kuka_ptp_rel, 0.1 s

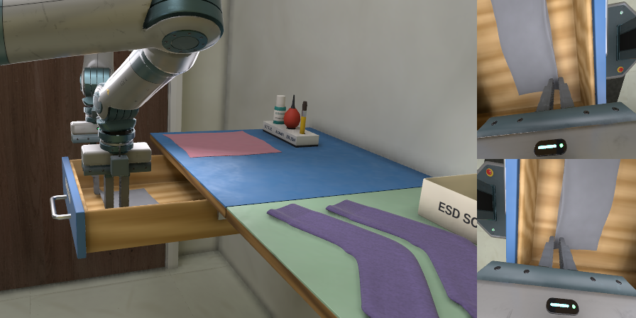R joints 104 28 -126 132 -102 55 15, 416 -107 729, 0 11 -99, 100 -1 0, 13. L joints 98 33 -118 132 -103 61 10, 417 104 729, 0 -11 -99, -100 1 0, 13. Torso joints 564. Base. Camera 256 -1054 1139, 40 88 -27, 92 -40 6

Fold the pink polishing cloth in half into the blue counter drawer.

R: PTP_REL {A1 -0.08, A2 -0.09, A3 0.26, A4 1.48, A5 -0.92, A6 0.52, A7 1.85}
L: PTP_REL {A1 -0.11, A2 0.08, A3 0.10, A4 1.53, A5 -0.85, A6 0.46, A7 1.63}
